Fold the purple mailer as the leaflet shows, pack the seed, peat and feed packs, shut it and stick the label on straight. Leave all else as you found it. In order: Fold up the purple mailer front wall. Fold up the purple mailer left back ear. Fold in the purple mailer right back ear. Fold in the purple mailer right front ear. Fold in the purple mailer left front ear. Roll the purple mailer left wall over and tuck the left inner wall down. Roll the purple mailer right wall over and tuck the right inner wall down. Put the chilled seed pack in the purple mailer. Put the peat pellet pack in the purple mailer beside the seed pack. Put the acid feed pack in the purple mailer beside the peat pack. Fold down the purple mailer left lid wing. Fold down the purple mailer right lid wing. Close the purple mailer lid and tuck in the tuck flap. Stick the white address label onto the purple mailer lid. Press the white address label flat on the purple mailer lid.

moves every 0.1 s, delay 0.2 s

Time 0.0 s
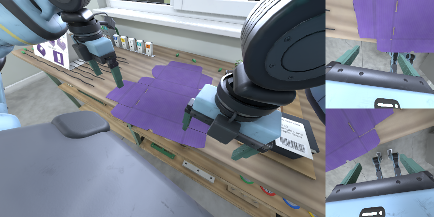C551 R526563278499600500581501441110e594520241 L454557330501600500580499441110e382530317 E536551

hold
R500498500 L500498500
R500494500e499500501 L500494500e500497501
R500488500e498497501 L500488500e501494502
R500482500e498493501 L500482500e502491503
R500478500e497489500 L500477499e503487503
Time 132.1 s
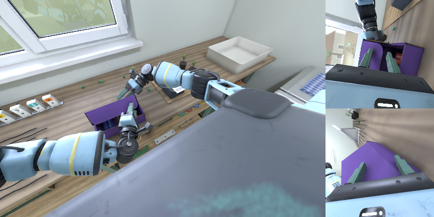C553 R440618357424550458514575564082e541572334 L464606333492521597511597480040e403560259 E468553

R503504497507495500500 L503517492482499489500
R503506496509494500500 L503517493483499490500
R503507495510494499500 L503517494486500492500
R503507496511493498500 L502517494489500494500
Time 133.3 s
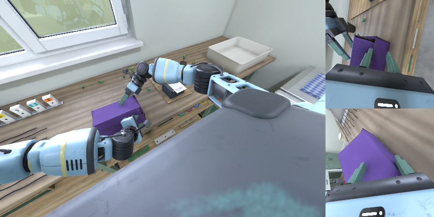C553 R442620354435566463500549587082e543566336 L468623325502561579533574442039e400561256 E468553

hold
L495489491
R502508499503498498500 L491480479e485486491
R503507499508496495500 L484480474e479483486
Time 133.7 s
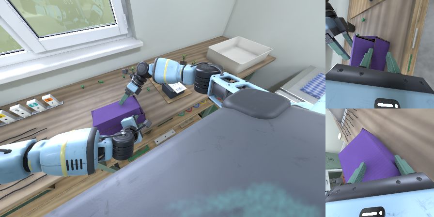C553 R442620354435566463500549587082e543566336 L468623325502561579533574442039e400561256 E468553

R505507499514493491500 L478484477e476484481
R505508499516492488500 L474485478
R504508499515493487500 L475486480
R503509499513494486500 L485492488
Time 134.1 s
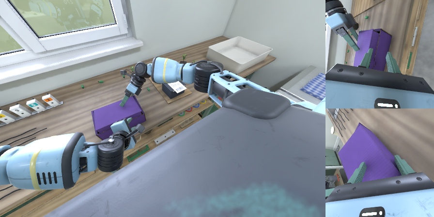C553 R443622353441574466498540592082e542564337 L462615315502561579533575442039e392555251 E468553

R502507499512494486500 L495497496
R502505500508496491500
R501506500501500498500 L500501501
R499503502490505510500e512513501
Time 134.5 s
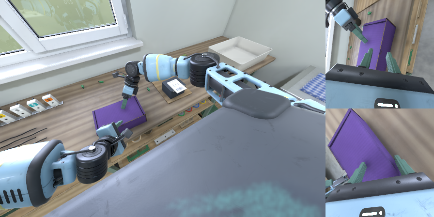C553 R444623353460589477495523597082e536557337 L455611310502561579533575442039e385551244 E468553

R499497507481510521500
R507483517480512520500
R515473522483510514500
R512479515490506508500
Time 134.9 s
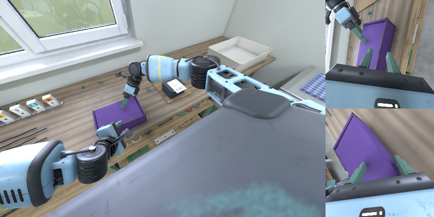C553 R444623354447579469498535594082e540561336 L455611310502561579533575442039e385551244 E468553

hold
R500500499499500500500
hold
hold
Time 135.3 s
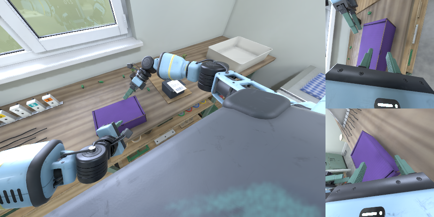C553 R448615360434565463501550587082e547564337 L455611310501561579533575442039e385551244 E468553

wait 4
R499500499
hold
hold
hold
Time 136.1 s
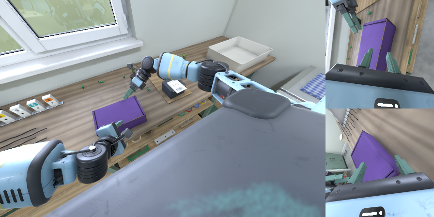C553 R448615360434566463501550587082e547564337 L455611310501561579533575442039e385551244 E468553

R505483501501500500460
R512467502504499499460e519477508
R529472504513496496460
R545490505521493493500
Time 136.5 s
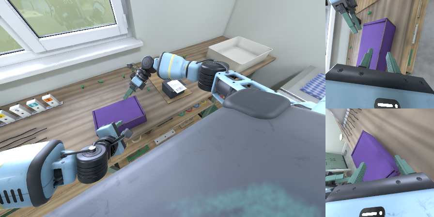C553 R449613359434566463501550587076e549563337 L455611310502561579533575442039e385551243 E468553

R554499507524492493500
R555500508525492493500e551478497
R555500508525493493500e548478494
R555498508524492492500
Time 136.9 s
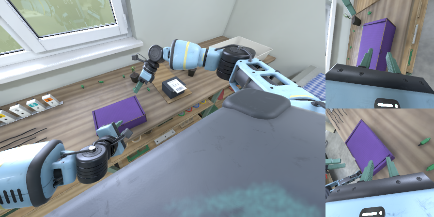C553 R465605362443579478496525597036e566552340 L455611310502561579533575442039e385551244 E468553

R556499509525492492500
R555499509525492492500
R555497509525492492500
R554496509524493492500
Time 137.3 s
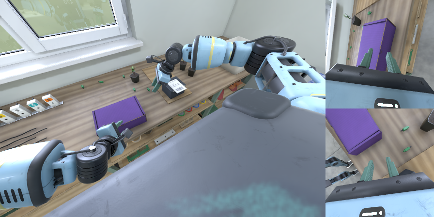C553 R490605365453588504486488598036e587545335 L455611310502561579533575442039e385551244 E468553

R554497509524493493500
R554496509525492493500
R554496509525492492500
R550495508523493492500
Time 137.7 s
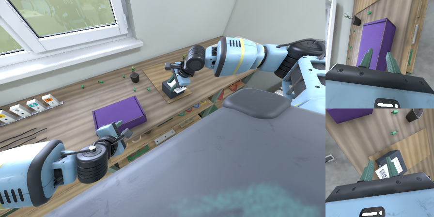C553 R513604369461587532472456585036e607544325 L455611310502561579533575442039e385551244 E468553

R530497505514496495500
R510499502505499499500
R500500501501500500500
hold
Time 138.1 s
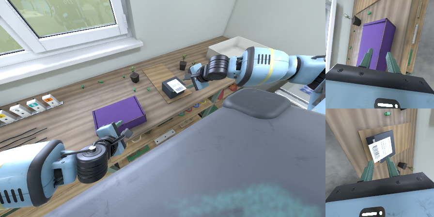C553 R533602372465577554459436565036e621544311 L455611310501561579533575442039e385551244 E468553

R499503501
R498519505
R495536509500499500500
R493539512500498500500
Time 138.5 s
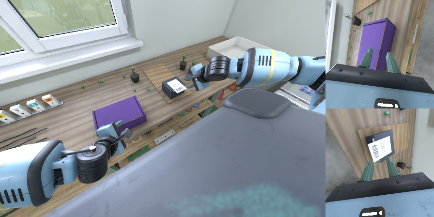C553 R533602372465576554459436564036e622544311 L455611310501561579533575442039e385551244 E468553

R492532513e485505515
R492515513e487499513
R491499513e489499510
R492488511e494496506
